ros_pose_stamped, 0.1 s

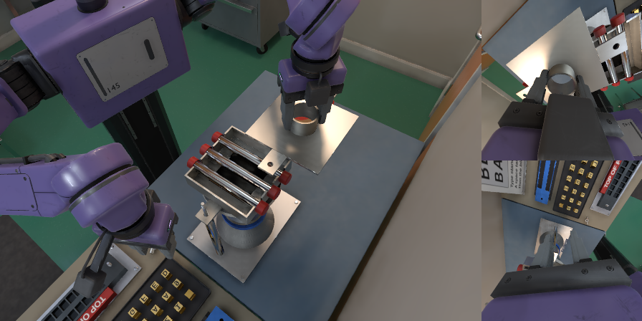R 575 -191 326, 0 0 -100, -75 -66 0, 34. L 571 146 371, 0 0 -100, -50 -87 0, 54. Base. Camera 805 -171 823, -45 31 -84, 65 76 -6
right_pose: {position: {x: 0.5752, y: -0.1908, z: 0.3262}, orientation: {x: 0.911, y: -0.413, z: 0.000, w: 0.001}}
right_gripper: {position: 0.0339}
left_pose: {position: {x: 0.5707, y: 0.1457, z: 0.3710}, orientation: {x: 0.966, y: -0.259, z: -0.001, w: 0.001}}
left_gripper: {position: 0.0537}
base: {forward: 0.0000, left: 0.0000, turn_left: 0.000}

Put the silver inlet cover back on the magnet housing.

right_pose: {position: {x: 0.5742, y: -0.1911, z: 0.3267}, orientation: {x: 0.911, y: -0.413, z: 0.000, w: 0.000}}
left_pose: {position: {x: 0.5449, y: 0.0722, z: 0.3768}, orientation: {x: 0.965, y: -0.261, z: 0.000, w: 0.001}}
left_gripper: {position: 0.0436}
base: {forward: 0.0001, left: 0.0000, turn_left: 0.000}
